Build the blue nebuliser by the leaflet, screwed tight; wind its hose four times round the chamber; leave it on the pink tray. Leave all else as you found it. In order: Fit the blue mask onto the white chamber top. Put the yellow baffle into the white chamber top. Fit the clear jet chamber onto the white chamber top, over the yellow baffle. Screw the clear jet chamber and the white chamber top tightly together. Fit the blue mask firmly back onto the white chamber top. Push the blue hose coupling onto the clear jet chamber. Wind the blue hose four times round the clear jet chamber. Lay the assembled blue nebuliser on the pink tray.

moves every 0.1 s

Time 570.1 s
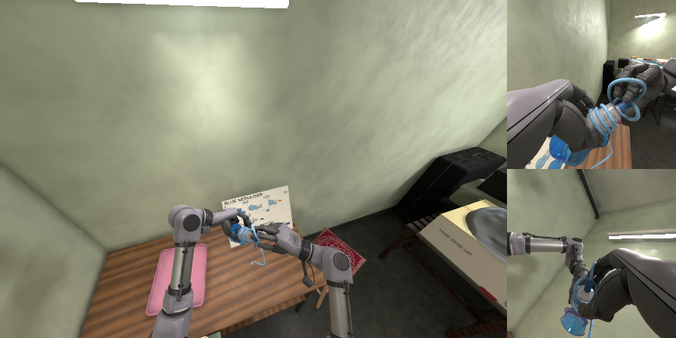C540 R505637317412539528463408514046t515517624i523577625m505578625r489540566l473538559e552654224 L491643327555580476442516420035t514481624i523426625m505436626r488457555l472460550e450646249 E506540

Rt500498500 Lt503475494i499513498m500512495
Rt500501500i500501500m500499500 Lt503477495i499512498m500512495
R500498500498501498500t500503500i500499500 Lt502485498i499508499m500508497
R501497500496501495500t501509499i500496500m500496499r500500498l500500498 Lt502485497
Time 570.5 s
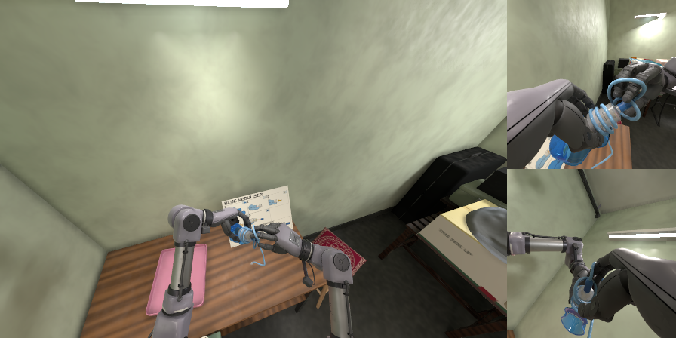C540 R505637317413541528462409516045t515517624i523577625m505577625r489540566l473538560e552654224 L491643327555580476442516420036t514481625i523426626m505435626r488457555l472460550e450646249 E506540

R501495499496501494500t500502500i500498500m500498500r500500499l500500499 Lt502486498
R501495500496502495500t500503500i500498500m500498500
R500496500498501497500t500498501r500500501l500500501
R499498500500500499500t500499500
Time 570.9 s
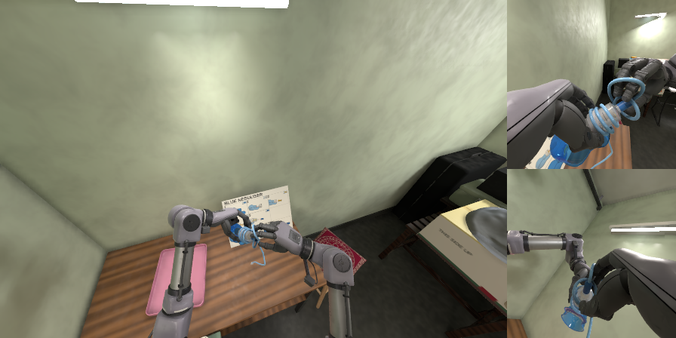C540 R505635317416548527456412520039t515520625i523574625m505575625r489540566l473538559e550654224 L491643327555580476442516420036t514482625i523426626m505435626r488457555l472460550e450646249 E506540

R498499501503499502500
R498501501504499505500i500501500
R499501501505499507500
R499502501506499508500
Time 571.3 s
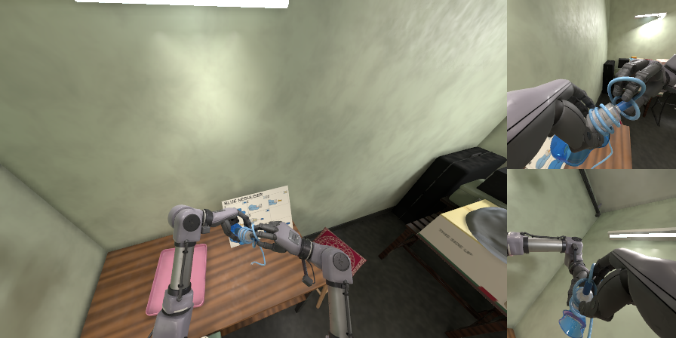C540 R504635317413540528463408514040t515519624i523574625m505575625r489540566l473538560e551654224 L491643327555580476442516420036t514482625i523426626m505435626r488457555l472460550e450646249 E506540

R499502501506499508500
R498502501506499508500
R498502502506499508500i500501500
R498503502506499508500
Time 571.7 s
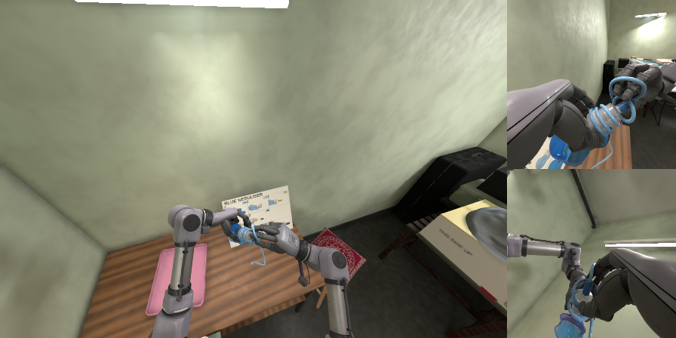C540 R503636318409527530473404506040t515519624i523574625m505574625r489540566l473538560e552654225 L491643327555580476442516420036t514482625i523426626m505435626r488457555l472460550e450646249 E506540

R498503501506499508500i500501500
R498503501506499508500
R498502502506498508500
R498502502506498508500m500500501
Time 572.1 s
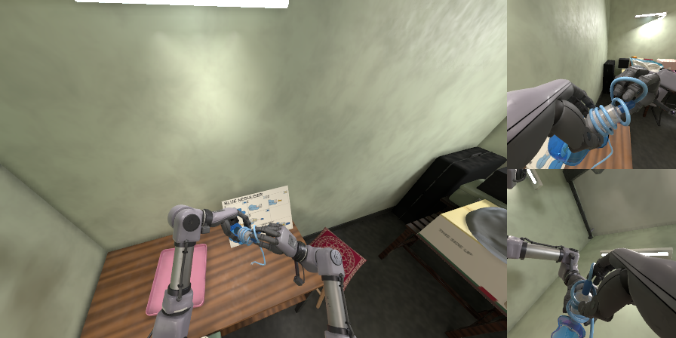C540 R503636318406514530484401497041t516519624i523575625m505574625r489540566l473538560e553653227 L491643327555580476442516420036t513482625i523426626m505436626r488457555l472460550e450646249 E506540

R498501502504499505500t499500500 Lt503482497i499509498m500509496
R498501501502500503500i500499500 Lt503480496i499511498m500510496
R498500501501500501500t498500500 Lt504477495i499512498m500511495
Rm500500499 Lt504475494i499513498m500512495
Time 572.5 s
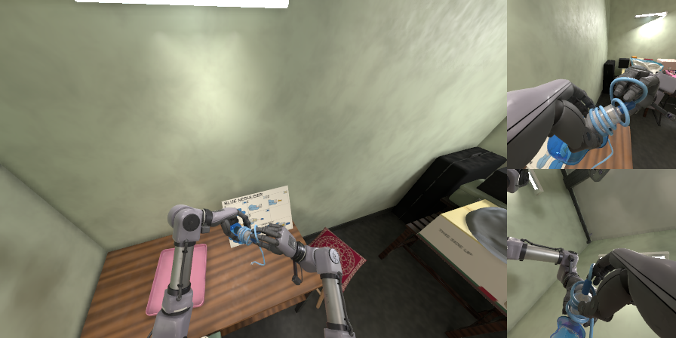C540 R503637318405510530488401494041t516519624i523574625m505574626r489540566l473538560e554652228 L491643327555580476442516420035t512481624i523427626m505436626r488457555l472460550e450646249 E506540

R498499501t497500500 Lt505472493i499514497m500514494
hold
Ri500499500m500499500
R498500500499502498500t499503500i500498500
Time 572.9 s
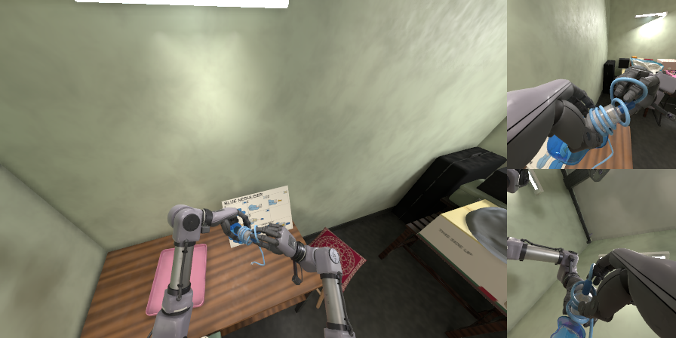C540 R503637318405510530487401494040t516519624i523574625m505574625r489540566l473538560e554652228 L491643328555580476442516420034t512481624i523427626m505436626r488457555l472460550e450646249 E506540

R498499500498504496500t500512498i499493499m500495499r500500498l500500498
R498499500496504495500t501522495i499489497m500490497r500500497
R498499500495504495500t501522494i499489497m500490497l500500497
R497499500495503495500t500514497i500494499m500494499r500500497
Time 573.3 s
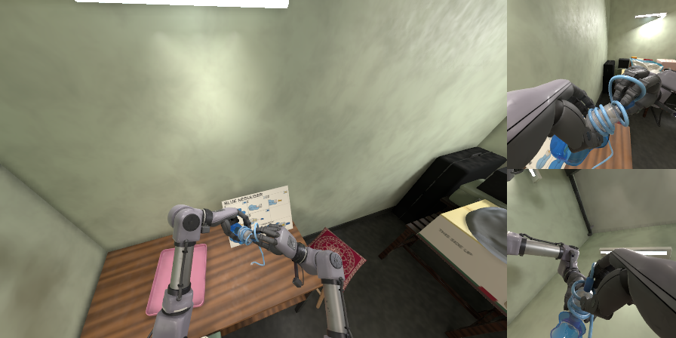C540 R502637318408519534480402501023t516528623i522568624m505565623r489540563l473538557e552654225 L491643327555580476442516420034t513481624i523427625m505436626r488457555l472460550e450646249 E506540

R497500500495502494500t499507499i500496500m500499501r500500497l500500498 L501501499
R497499501495502494500t499503500i500497500m500501501l500500498
R497499501494502494500t499502500i500497500m500501501r500500497l500500498
R496500501494502495500t499501500i500498500l500500498
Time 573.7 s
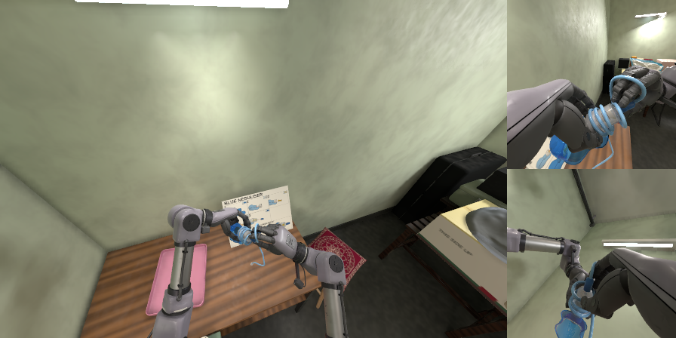C540 R502637318411529535472404509023t516528623i522566625m505565624r489540559l473538554e550655222 L491643327555580476442516420034t512481624i523428625m505435626r488457555l472460550e450646249 E506540

R496500502494501495500t499500500i500499500r500501499l500501499
R496500502494501494500m500502501
R496499502494501494500t499499500r500501502l500501501
R495500501493502494500t499499501r500500503l500500502
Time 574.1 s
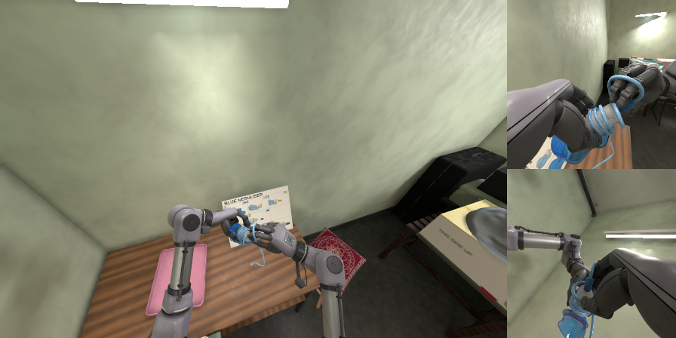C540 R501637319414538533465408517023t515528623i522566625m505565623r488541560l473539554e547655222 L491643327555580476442516420034t511481624i523428625m505435626r488457555l472460550e450646249 E506540

R495501502493502494500i500500501l500500502
R495501502493502494500r500499502l500499502
R495501502494502495500r500499502
R496502502495501497500m500501502l500500502
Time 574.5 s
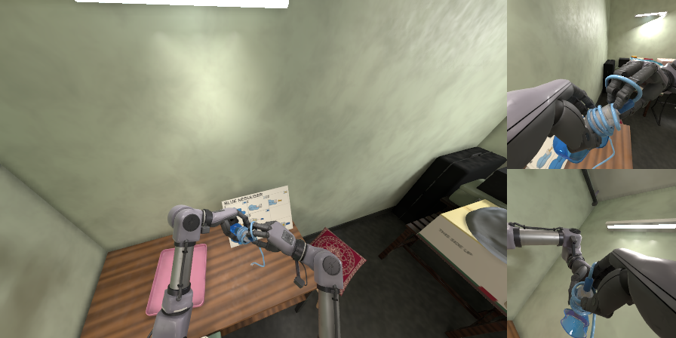C540 R500637319418547532460412526024t515527624i522566625m505566624r489540563l473538557e543654222 L491643327555580476442516420034t510481624i523428625m505435627r488457555l472460550e450646249 E506540

hold
R499503501499500499500r500500501l500500501
R498503501t500501500i500499500m500500501
hold
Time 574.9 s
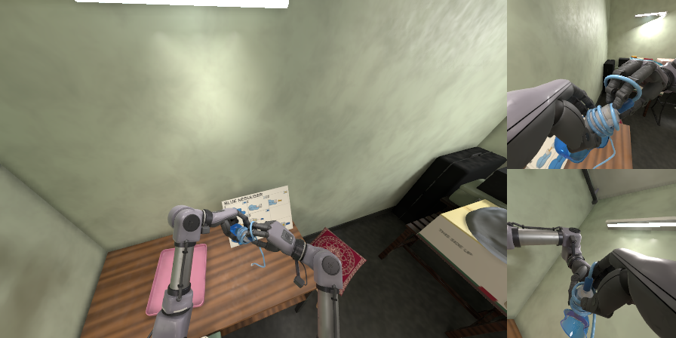C540 R500637319418548531459412526024t515526624i522565625m505565624r489540564l473538558e542654222 L491643327555580475442516420034t510481624i523428625m505435627r488457555l472460550e450646249 E506540

hold
hold
R498503501t500501500i500501500m500501501r500500501l500500501
R497503501500501500500t500498500i500504500m500504501
R496502501t500495500i501507500m500507501r500500502l500500501
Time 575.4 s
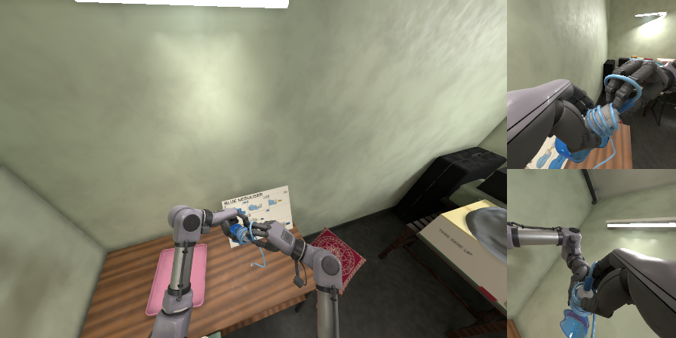C540 R500637319418547532460412526026t515526624i522566625m505566624r489540565l473538559e542654222 L491643327555580475442516420034t510481624i523428625m505435627r488457555l472460550e450646249 E506540

R496502500500501500500t500494500i501508500m500508501l500500501
R496501500501500500500t500494500i501507501m500507502 Lt507472493i499514497m500515493
R496501500501500500500i501507501m500505501
hold
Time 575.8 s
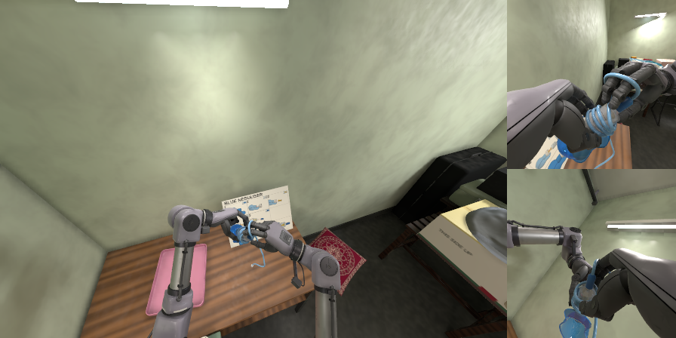C540 R499636319418546533460412525039t515520624i523573626m505574625r489540566l473538559e540654221 L491643327555580475441516421034t510481624i523428625m505435627r488457555l472460550e450646249 E506540

hold
hold
hold
Rt500501500m500500501
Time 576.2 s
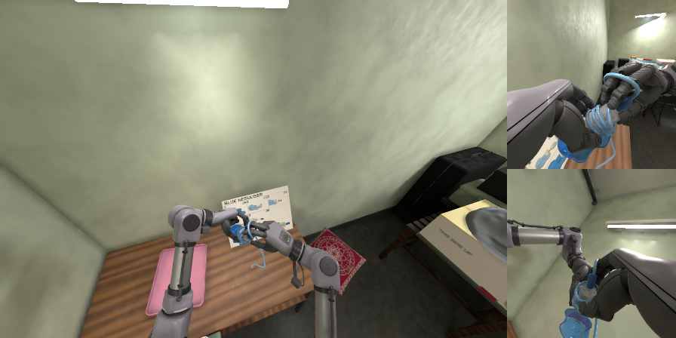C540 R498637319418546533460412525041t515519624i523575626m505575625r489540566l473538559e540654221 L491643327555580475442516420034t510481624i523428625m505435627r488457555l472460550e450646249 E506540

hold
Rm500499500
Ri500500499
Rm500498499
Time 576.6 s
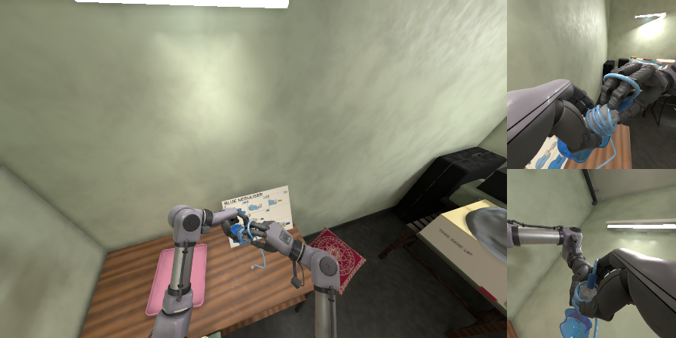C540 R498637319418546533460412525040t515520624i523575625m505575626r489540566l473538559e540654221 L491643327555580475441516421034t510481624i523428625m505436626r488457555l472460550e450646249 E506540

Rt501501500i500499500
Rt501503499i500500501m500498499
R500499501500500501500t501510499i500496500m500495499r500500498l500500499 L501500501499499501500
R501499502t501517497i499493499m500492498r500500497l500500497 L501499502499498501500
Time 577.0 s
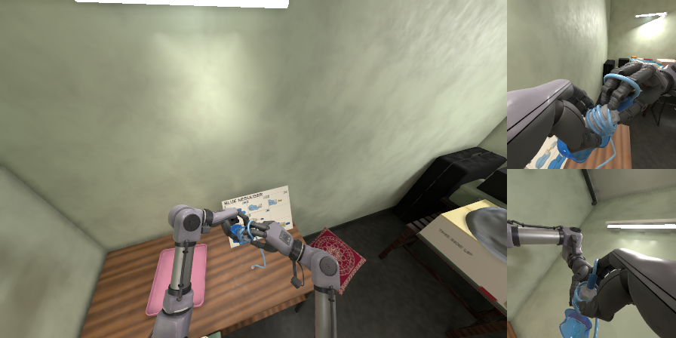C540 R498637319417546533461411525038t514521624i523574625m505573625r489540565l473538559e540654221 L491643327555580475442515420034t510481624i523428625m505436626r488457555l472460550e450646249 E506540

R503497503499499502500t502518497i499493499m500491498 L502499504498497501500
R504496504499499503500t502514497i500494499m500493498r500500497 L502499505498496502500
R506495507499498504500t502510498i500496499m500495499r500500497l500500498 L503500506497495502500
R507494508498497505500t502508498l500500498 L503500507496494503500
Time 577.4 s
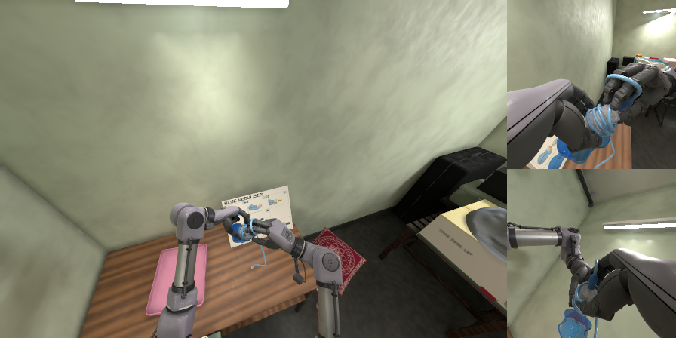C540 R500635321415543530464410526035t513521624i523571625m505571625r489540561l473538556e544654224 L492642329555580475446511417034t511481624i523428625m505436626r488457555l472460550e452645250 E506540

R507494510498496505500t502507499i500499500m500497500r500500497l500500498 L504500509495493503500
R508495511497496505500t502507499r500501498l500501498 L505500509495492503500
R508496512496496505500t502506500m500499500r500501500l500501500 L504501510495492504500
R508496512495497505500t502504500i500501501m500500499r500500504l500500503 L504501510495492504500
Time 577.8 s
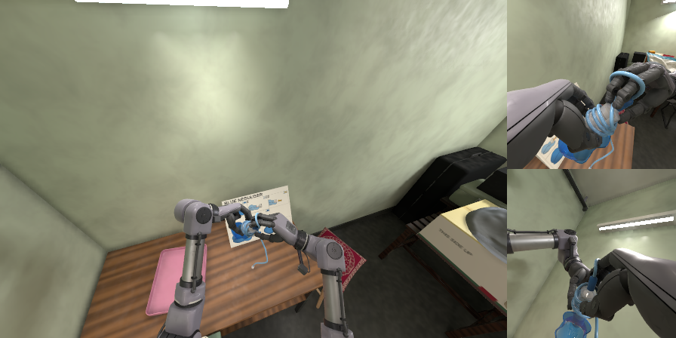C540 R503634326411538523469409529035t514520625i523570625m505570626r488541560l473539554e550651230 L494642333554580475454503411034t511481624i523428625m505436626r488457555l472460550e457643252 E506540

R508496513493497505500t502502500i500502501m500501500r500499506l500499505 L504500510495492504500
R508497512492498504500m500501500r500499505 L505499509495492504500
R508499511491499504500i500502500r500500503l500500503 L505499508495492503500
R506499510491500504500l500500501 L504499507495493503500
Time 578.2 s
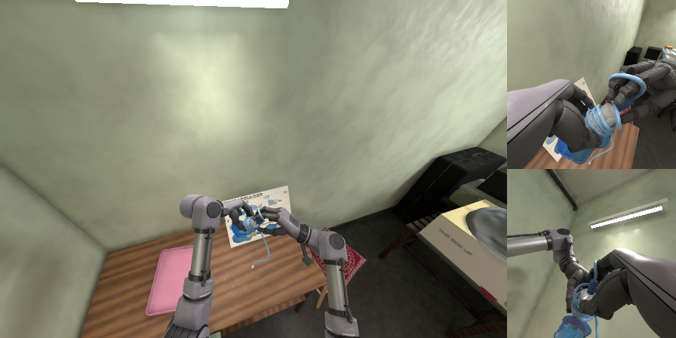C540 R506633330408534517474411539034t515522625i523571626m505572625r489540566l473538559e553648235 L496642336554580475464495407034t511481624i523428625m505436626r488457555l472460550e462640254 E506540

R505500509492500503500 L504499506496494503500
R505499507493500502500i500502500 L503498506497495502500
R504500505495500501500 L502499505498497502500
R502500503496500501500 L501499503499498501500
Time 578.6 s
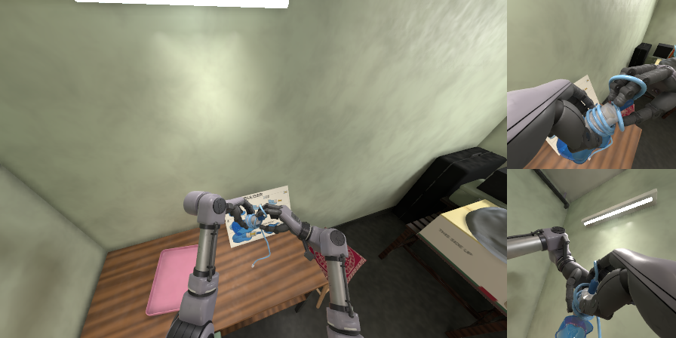C540 R508632333407533513476415546035t515522625i523572626m505572625r489540566l473538559e555647237 L497641339553581475470490405034t511481624i523428625m505436626r488457555l472460550e464637256 E506540

R501500502 L501500501499499501500
hold
Ri500500499
hold
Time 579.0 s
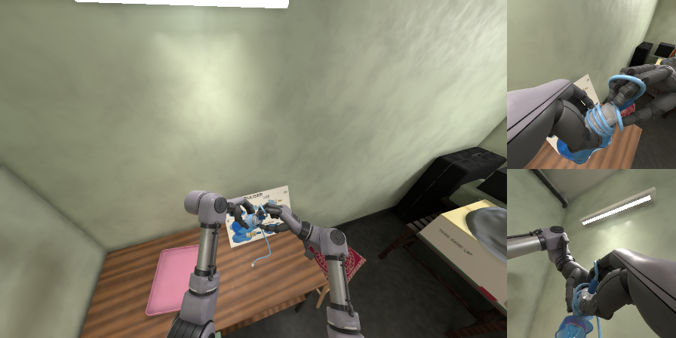C540 R508632333406533513477415547034t515522625i523572625m505572626r489540566l473538559e555646237 L497641339553581475471489405034t511481624i523428625m505436626r488457555l472460550e465637256 E506540

hold
hold
hold
Ri500501501
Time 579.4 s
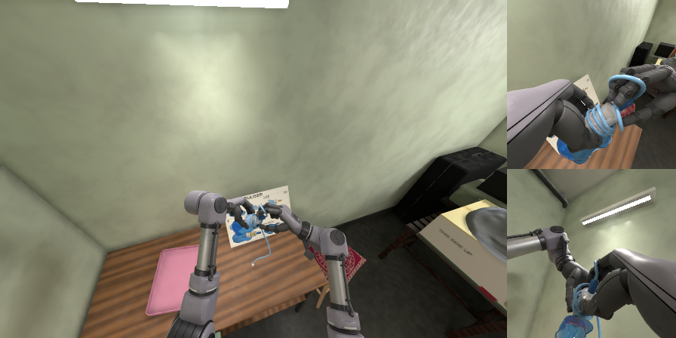C540 R508632333406533513477415547034t515522625i523572625m505572626r489540566l473538559e555646237 L497641339553581475471489405034t511481624i523428625m505436626r488457555l472460550e465637256 E506540

hold
hold
hold
hold
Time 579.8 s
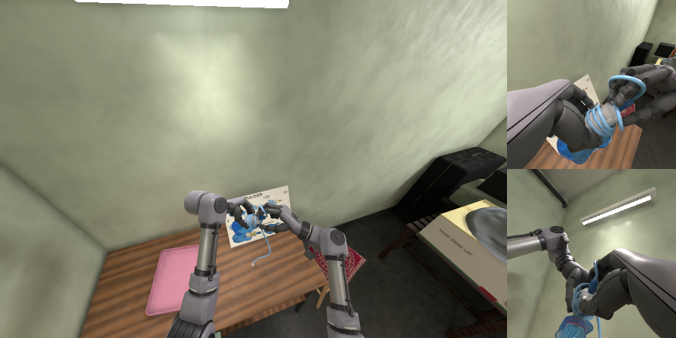C540 R508632333406533513477415547035t515522625i523572626m505572625r489540566l473538559e555646237 L497641339553581475471489405034t511481624i523428625m505436626r488457555l472460550e465637256 E506540

R500499500499500499500t500499500m500501500
R501499500497500497500t500495500i500504500m500504500
R502498500496499495500t500494500i501507500m500505500
R503498501496498495500i501507500m500504500
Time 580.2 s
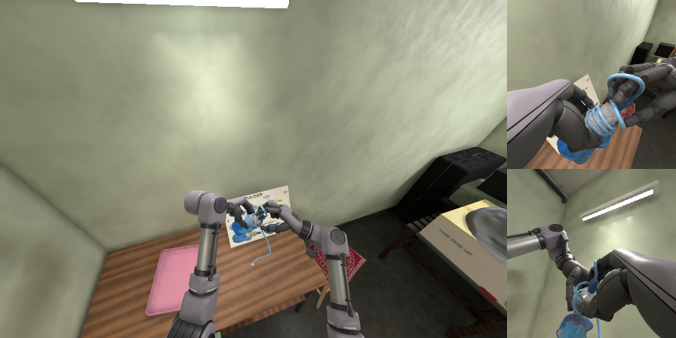C540 R509632333408538511473418551044t515518625i523577626m505576626r489540566l473538559e555646238 L497641339553581475471489405034t511481624i523428625m505436626r488457555l472460550e465637256 E506540

R503498501496498495500i501505500
R503500500497499496500
R502501499t500496500i501505500m500503500 Lt505479495i499510498m500511495
R502502498499500499500t500493500i501509499m500507500 Lt504485498i499507499m500508497
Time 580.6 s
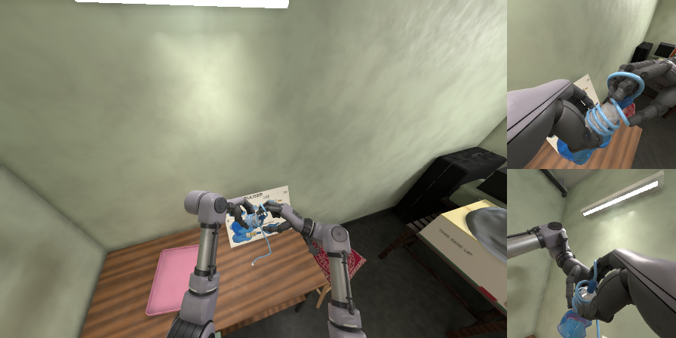C540 R510632333409542508469421553050t515515625i524581626m505579626r489540566l473538559e556645239 L497641339553581475471489405034t512481624i523428625m505436626r488457555l472460550e465637256 E506540

R501502498t500493500i501511499m500507500
R501503498
R501503498
hold
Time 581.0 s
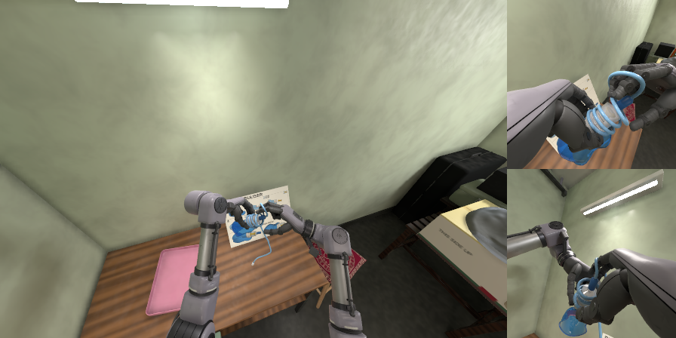C540 R510634332410542508468422553063t515509625i524590625m505585626r489540566l473538559e556646238 L497641339553581475471489405035t513482625i523427626m505436626r488457555l472460550e465637256 E506540

R500501499502501502500i500500501
R499502500504502505500t500499500i500499500
R498504500506503508500i500498500 Lt503483497
R497504501507504510500i500497500 Lt503480496i499510498m500509496
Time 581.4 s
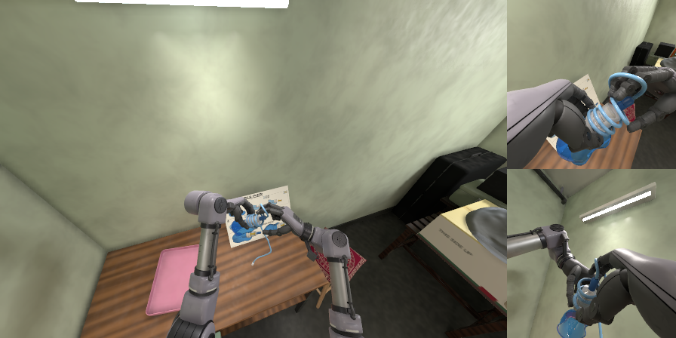C540 R510634332407534513476416549063t515508625i524588625m505585626r489540566l473538559e556647236 L497641339553581475471489405035t513482625i523427626m505436626r488457555l472460550e465637256 E506540

R497503501507504510500 Lt503483497i499509499m500508497
R498502500505503508500i500498500 Lt503484498i499508499
R499501500503501504500i500498500 Lt503484497
Lt503483497i499509498
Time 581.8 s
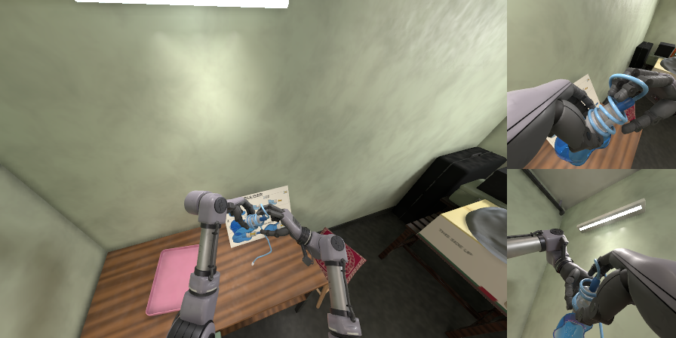C540 R509635332405524518486412544062t515508625i524586625m505585626r489540566l473538559e556648235 L497641339553581475471489405035t513482625i523427626m505436626r488457555l472460550e465637256 E506540

Lt503480496i499510498m500510496
Ri500499500 Lt504478495i499512497m500511495
Lt504475494i499513497m500512495
Lt504474494
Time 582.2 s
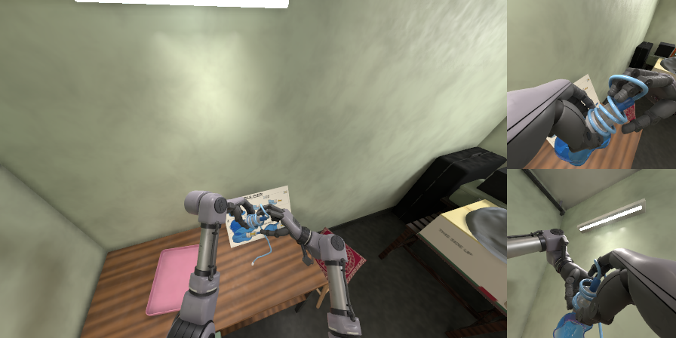C540 R509635332405525518486412544062t515508625i524585625m505585626r489540566l473538559e556648235 L497641339553581475471489405034t513481625i523428626m505437626r488457555l472460550e465637256 E506540

Lt504473494i499513497m500513495
Rt500502500i500498500m500498500 Lt504471492i499514496m500514494
R501499500499499500500t500503500
R502499501499498499500t499500500i500499500m500499500 Lt504472493i499514497
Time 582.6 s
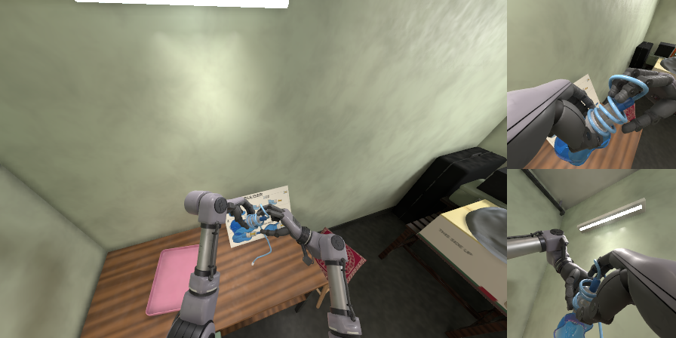C540 R509634332405525517485412545058t515510625i524583625m505583626r489540566l473538559e556648235 L497641339553581475471489405034t512481624i523428625m505436626r488457555l472460550e465637256 E506540

R504498501498496497500t500501500 Lt504479496i499510498m500510496
R505497502497495496500 Lt503485498i499507499m500508497
R506497502496494496500
R505497502496494496500 Lt503484497
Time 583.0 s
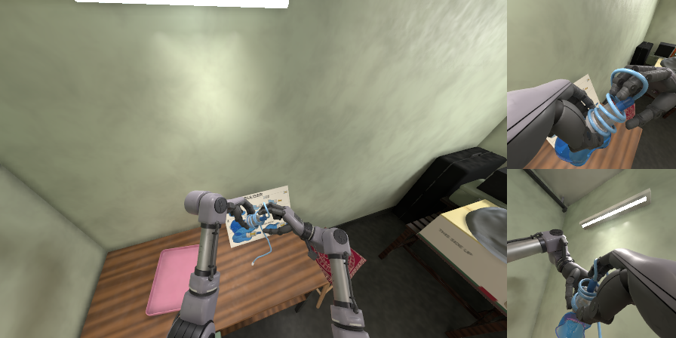C540 R511634333405530509477415547058t515510625i524583625m505583626r489540566l473538559e558645238 L497641339553581475471489405035t513482625i523427626m505436626r488457555l472460550e465637256 E506540

R504497501496495496500
R503498500497497496500t500502500i500497501m500497500
R502498500498498496500t500505500i499495500m500495500 L500500500
R501498500499498497500m500495500
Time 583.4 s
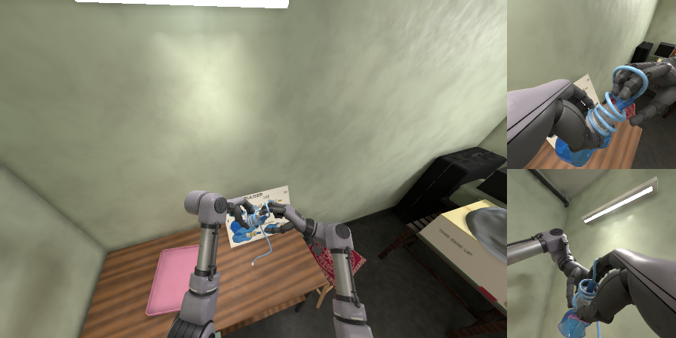C540 R512633333407536503470418549051t515513625i523579626m505580626r489540566l473538559e559643241 L497641339553581475471489405035t513482625i523427626m505436626r488457555l472460550e465637256 E506540

R501498501499499498500t500504500i500495500m500494500
R501498501499499498500t500504500i500496500
R501498500499499498500t500504500
R500498500499499498500m500498499
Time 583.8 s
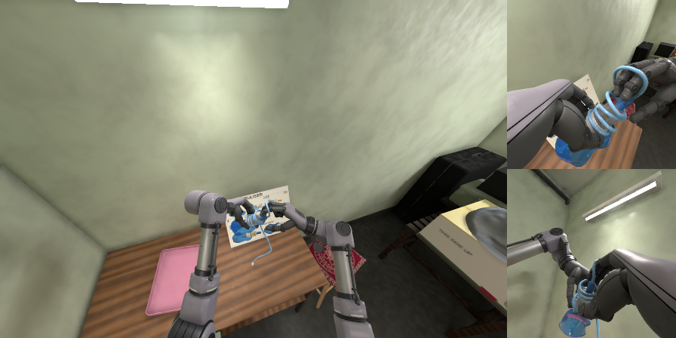C540 R513632333408538501468420550042t515518625i523575625m505575626r489540566l473538559e560642242 L497641339553581475471489405035t513482625i523427626m505436626r488457555l472460550e465637256 E506540

R500498500t500499500m500499500
R500498501500500499500t500501500m500500499
R500499501500500499500m500501500
R500499500
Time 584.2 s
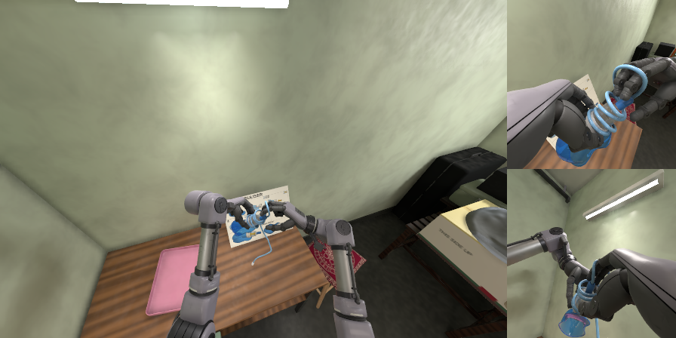C540 R512632333408540501466421550041t515519625i523575625m505575625r489540566l473538559e560642243 L497641339553581475471489405035t513482625i523427626m505436626r488457555l472460550e465637256 E506540

hold
hold
Rt500499500i500501500
R500500501500500501500t500496500i500505500m500504500
R500500501500501502500t500495500i501507500m500505500
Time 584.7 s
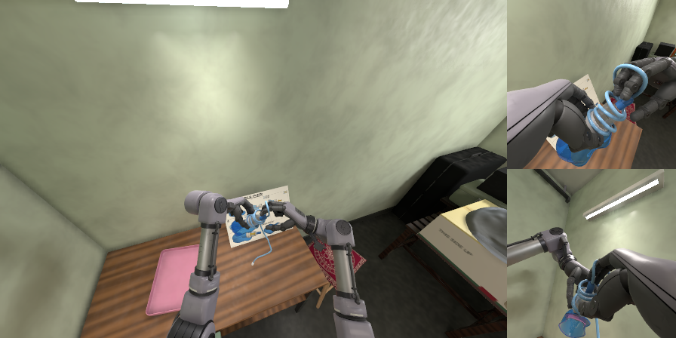C540 R512632333408539501466420550043t515518625i523576625m505576625r489540566l473538559e560642243 L497641339553581475471489405035t513482625i523427626m505436626r488457555l472460550e465637256 E506540

R500500502500501503500i501507500
R500501501501501503500i501506500
R500501502501501503500
R500502501502502504500t500496500i501506500m500504500
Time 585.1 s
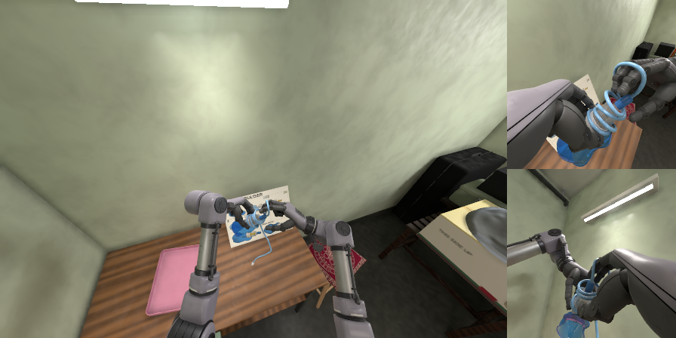C540 R512632334407535502470419550052t515514625i524583625m505580625r489540566l473538559e560642242 L497641339553581475471489405035t514481625i523427626m505436626r488457555l472460550e465637256 E506540

R499502501502502506500
R499503501503501507500
R498503502504501507500
R498503502504501507500t500499500
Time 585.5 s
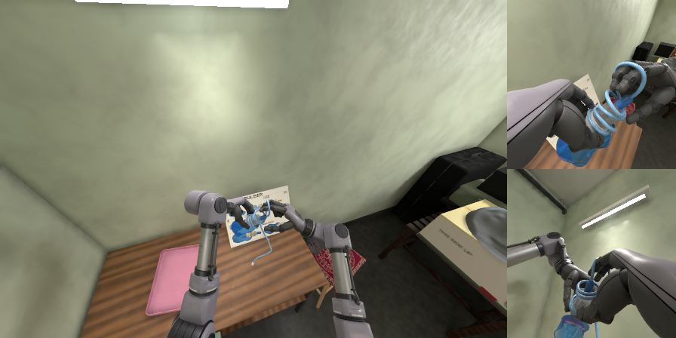C540 R512633334404527505479414547060t515510625i524587625m505584625r489540566l473538559e560642242 L497641339553581475471489405035t514481625i523427626m505436626r488457555l472460550e465637256 E506540

R498503501504501507500i500500499
R499502501503501506500i500499500
R500502501502501504500i500498500
Ri500498500
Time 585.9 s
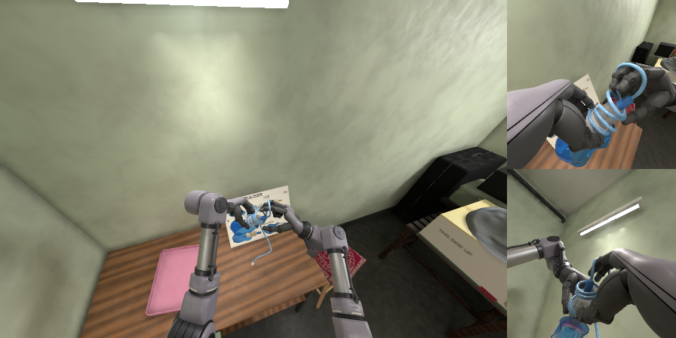C540 R511633335402519508487411544060t515510625i524586625m505584625r489540566l473538559e560642243 L497641339553581475471489405035t514481625i523427626m505436626r488457555l472460550e465637256 E506540

R500501500500500501500i500498500
hold
hold
R500499500498501500500t500501500i500498500m500498500 L500500501
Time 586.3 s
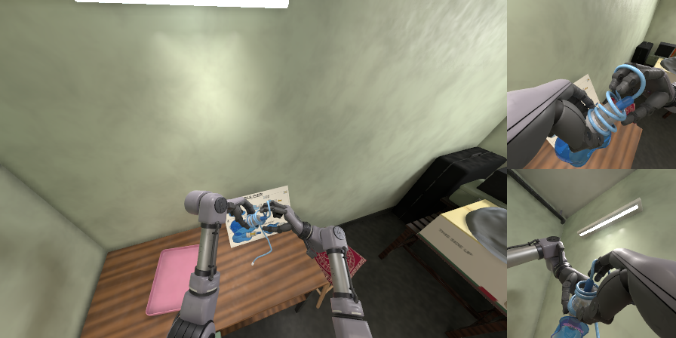C540 R511634335402518508487411544059t515510625i524584625m505584625r489540566l473538559e560642243 L497641339553581475471489405035t514481625i523427626m505436626r488457555l472460550e465637256 E506540

R501499501496501500500t500500499i500499500m500499500 L501500502
R502499501493502499500t500504500i500498500m500498500r500500499l500500499 L501499503
R504498503490503499500t500501500r500500501l500500501 L502499504499499501500
R505497503487504499500t500502500r500500501l500500501 L503499505
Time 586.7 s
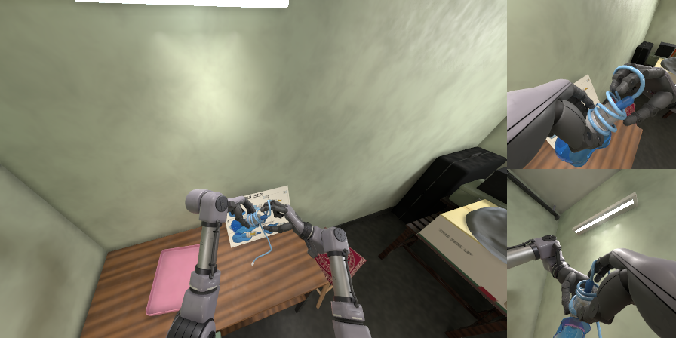C540 R512633336402519509488416552055t515512624i524582625m505582625r489540566l473538559e559644240 L498641340552581474471489405035t514481625i523427626m505436626r488457555l472460550e465636257 E506540

R505497504486504499500t500504500i500498500m500498500r500500499l500500499 L504499506
R506496506485504499500t500501500m500499500r500500499l500500499 L504499507499500501500
R506497507484504500500t500503500i500498500m500498500 L504499508499499502500
R506497508485504500500t500499500i500500501m500500501r500500501l500500501 L505499509499499502500
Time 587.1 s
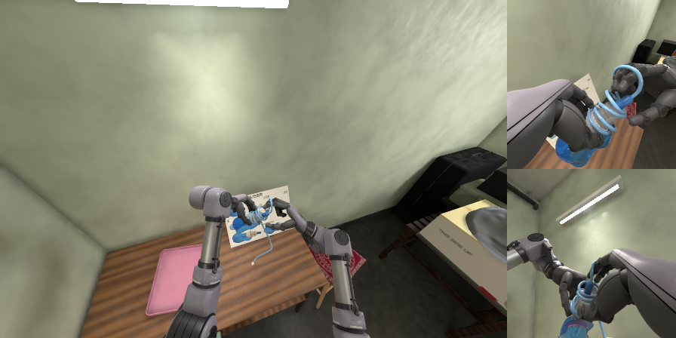C540 R515632338403522510490429570051t515514624i523580625m505580625r489540565l473538559e559646237 L499641342551582473472487405035t514481625i523427626m505436626r488457555l472460550e467633259 E506540

R506498508486504500500t500501500i500499500m500499500 L505499509499499502500
R506498509486504501500 L505499509
R506499509486504501500t500505499i500497499m500497499r500500499l500500499 L505498509499499501500
R505499510486504501500t500501500i500499500m500498500r500499500l500499500 L505499509498499502500
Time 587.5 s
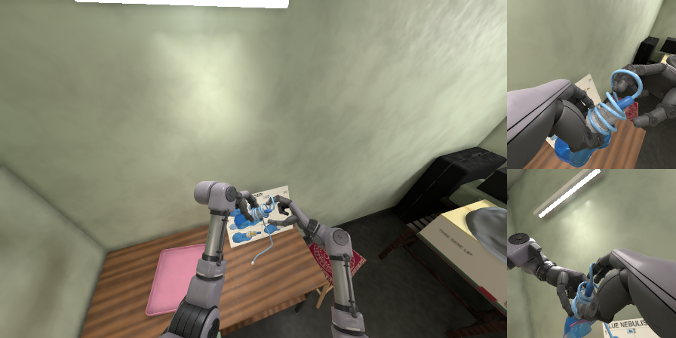C540 R517631341403523510495444583048t515516624i523578625m505579625r489540566l473538559e557646237 L501640346550582473473484405035t514481625i523427626m505436626r488457555l472460550e468630262 E506540

R505498510486504501500t500501500i500499500m500499500r500499500l500499500 L505499510
R505498510486504502500t500503500i500498500m500498500r500500499l500500499 L505499509499499501500
R504498509486504502500t500501500i500499500m500499500r500501500l500501500 L504499508499499501500
R504498509487504501500t500504500i500498500m500498500r500501499l500501499 L504499507499499502500
